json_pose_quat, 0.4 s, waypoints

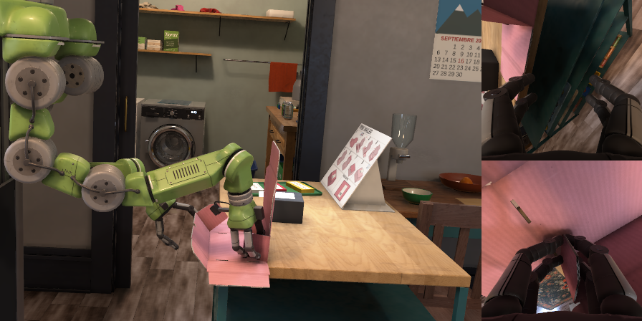R 577 -92 869, 24 17 -96, 42 87 26, 0, tips 18 -3 145, 18 9 148, -18 8 147, -18 -4 143. L 399 186 824, 70 3 -72, -67 -32 -67, 85, tips 18 51 147, 18 -50 146, -18 -50 147, -18 50 147. Base. Camera 459 -1463 1364, 5 98 -18, 100 -4 6
{"right": {"position": [0.577, -0.092, 0.869], "rotation": [0.099, 0.231, 0.961, 0.112], "gripper": 0.000, "thumb": [0.018, -0.003, 0.145], "index": [0.018, 0.009, 0.148], "middle": [-0.018, 0.008, 0.147], "ring": [-0.018, -0.004, 0.143]}, "left": {"position": [0.399, 0.186, 0.824], "rotation": [0.230, -0.758, 0.534, -0.298], "gripper": 0.085, "thumb": [0.018, 0.051, 0.147], "index": [0.018, -0.050, 0.146], "middle": [-0.018, -0.050, 0.147], "ring": [-0.018, 0.050, 0.147]}, "base": [0.000, 0.000, 0.000]}

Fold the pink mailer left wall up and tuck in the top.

{"right": {"position": [0.576, -0.092, 0.844], "rotation": [0.089, 0.233, 0.963, 0.106], "thumb": [0.019, 0.009, 0.139], "index": [0.018, -0.018, 0.134], "middle": [-0.018, -0.016, 0.135], "ring": [-0.018, 0.012, 0.137]}, "left": {"position": [0.406, 0.186, 0.782], "rotation": [0.229, -0.757, 0.535, -0.296], "thumb": [0.018, 0.050, 0.147]}}
